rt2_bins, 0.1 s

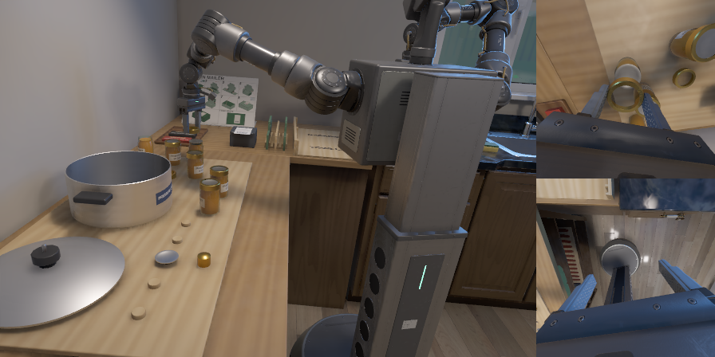R 352 -160 335, 0 0 -100, 0 -100 0, 110. L 485 631 152, 0 0 -100, -79 62 0, 59. Base. Camera -896 619 508, 91 -20 -37, -19 -98 7

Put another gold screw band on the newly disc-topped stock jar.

0 128 128 128 128 128 128 0 128 123 124 134 135 128 147 128 128 128
